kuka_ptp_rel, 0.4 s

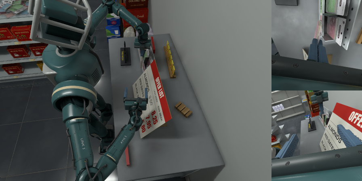R joints 41 80 -65 132 -13 28 -103, 332 -108 266, 17 98 -12, 99 -17 0, 98. L joints 105 56 -110 110 -85 80 -53, 430 252 192, 0 0 -100, 96 -26 0, 1. Torso joints 484. Base. Camera 259 -604 993, 8 56 -82, 99 -14 0

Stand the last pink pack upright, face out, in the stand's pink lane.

L: PTP_REL {A1 -1.50, A2 -1.41, A3 0.21, A4 -4.02, A5 0.18, A6 -0.97, A7 -2.10}
L: GRIP(0.2)
